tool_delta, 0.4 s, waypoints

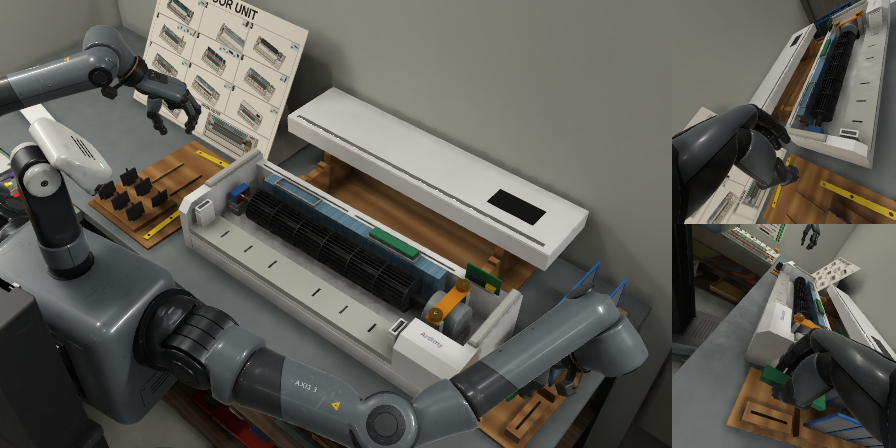R 304 1035 689, -12 99 -5, -60 -3 80, 17, tips 16 29 124, 25 62 125, 6 63 124, -13 40 58. L -340 909 1241, 2 100 3, -98 2 -18, 35, tips 17 -21 124, 26 -73 125, 6 -73 124, -13 -41 66. Base. Camera 1165, 0 69 72, 100 0 0

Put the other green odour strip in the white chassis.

R486569449498499524485t502517495i499491497m500494498r500502498 L500501500500500500501t501500499i500500500m500499500r500500500 B500500500
